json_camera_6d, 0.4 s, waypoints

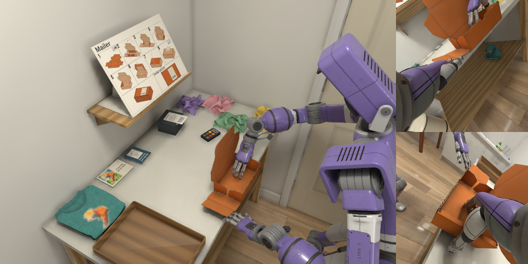R 225 175 1473, 2 73 69, -52 60 -61, 96, tips 15 -9 123, 21 106 124, 3 108 125, -13 107 122. L 191 420 1230, -8 70 71, 58 61 -53, 28, tips 55 -104 74, 27 -143 97, 5 -152 103, -18 -145 97. Base. Camera 1875, 1 -77 -64
{"right": {"position": [0.225, 0.175, 1.473], "rotation": [0.854, 0.346, -0.389, -0.520, 0.596, -0.612], "gripper": 0.096, "thumb": [0.015, -0.009, 0.123], "index": [0.021, 0.106, 0.124], "middle": [0.003, 0.108, 0.125], "ring": [-0.013, 0.107, 0.122]}, "left": {"position": [0.191, 0.420, 1.230], "rotation": [0.810, -0.368, 0.457, 0.581, 0.614, -0.534], "gripper": 0.028, "thumb": [0.055, -0.104, 0.074], "index": [0.027, -0.143, 0.097], "middle": [0.005, -0.152, 0.103], "ring": [-0.018, -0.145, 0.097]}, "base": [0.000, 0.000, 0.000]}

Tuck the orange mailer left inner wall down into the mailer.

{"right": {"position": [0.227, 0.180, 1.476], "rotation": [0.855, 0.339, -0.392, -0.517, 0.612, -0.599], "gripper": 0.096, "thumb": [0.015, -0.012, 0.123], "index": [0.021, 0.105, 0.124], "middle": [0.004, 0.107, 0.126], "ring": [-0.013, 0.107, 0.122]}, "left": {"position": [0.161, 0.397, 1.208], "rotation": [0.945, -0.203, 0.258, 0.326, 0.669, -0.668], "gripper": 0.029, "thumb": [0.055, -0.104, 0.074], "index": [0.027, -0.142, 0.098], "middle": [0.004, -0.154, 0.101], "ring": [-0.018, -0.144, 0.098]}, "base": [0.000, 0.000, 0.000]}
